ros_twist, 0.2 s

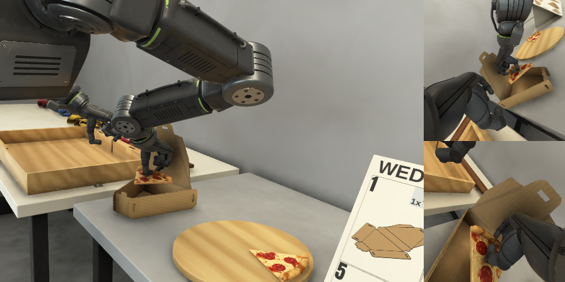R 418 11 886, 9 1 -100, 99 12 9, 8, tips 15 25 90, 15 53 92, 5 38 53, -9 36 47, -18 35 43. L 379 151 945, 16 -20 -97, -62 74 -26, 18, tips 14 -18 90, 14 -61 92, 5 -36 62, -8 -34 56, -18 -33 50. Base. Camera -242 -665 1190, 78 59 -21, 61 -79 7

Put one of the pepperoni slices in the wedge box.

right_twist: {linear: {x: 0.002, y: 0.007, z: -0.002}, angular: {x: 0.01, y: -0.02, z: -0.04}}
right_gripper: {position: 0.000}
right_thumb: {thumb_x: 0.000, thumb_y: 0.000, thumb_z: 0.000}
right_index: {index_x: 0.000, index_y: 0.000, index_z: 0.000}
right_middle: {middle_x: 0.000, middle_y: 0.000, middle_z: 0.000}
right_ring: {ring_x: 0.000, ring_y: 0.000, ring_z: 0.000}
right_little: {little_x: 0.000, little_y: 0.000, little_z: 0.000}
left_twist: {linear: {x: -0.002, y: 0.000, z: 0.001}, angular: {x: 0.00, y: 0.00, z: 0.00}}
left_gripper: {position: 0.019}
left_thumb: {thumb_x: 0.000, thumb_y: 0.000, thumb_z: 0.000}
left_index: {index_x: 0.000, index_y: 0.000, index_z: 0.000}
left_middle: {middle_x: 0.000, middle_y: 0.000, middle_z: 0.000}
left_ring: {ring_x: 0.000, ring_y: 0.000, ring_z: 0.000}
left_little: {little_x: 0.000, little_y: 0.000, little_z: 0.000}
cmd_vel: {linear: {x: 0.000, y: 0.000}, angular: {z: 0.00}}
